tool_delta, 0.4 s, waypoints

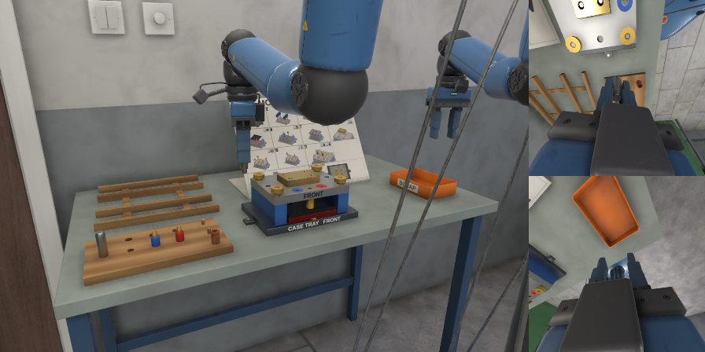R 479 201 958, 0 100 0, 100 0 2, 37. L -48 207 771, -1 100 0, 8 0 -100, 17. Base. Camera 384, 0 31 95, 100 1 0

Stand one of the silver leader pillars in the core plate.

R500500500 L634439500500501496491 B500500500
